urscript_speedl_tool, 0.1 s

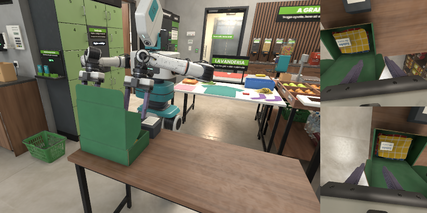R -360 321 834, -10 95 -29, 91 -3 -41, 69. L -112 323 726, -14 96 -26, 92 3 -39, 83. Base. Camera 558, 1 36 93, 100 -2 0

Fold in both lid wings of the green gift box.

speedl(in_tool([0.013, -0.018, -0.001, -0.14, -0.10, -0.52]), a=5) # right
rq_move(142) # right
speedl(in_tool([0.004, 0.023, 0.001, 0.11, 0.03, 0.48]), a=5) # left
rq_move(132) # left
set_base([0.000, 0.000, 0.00])
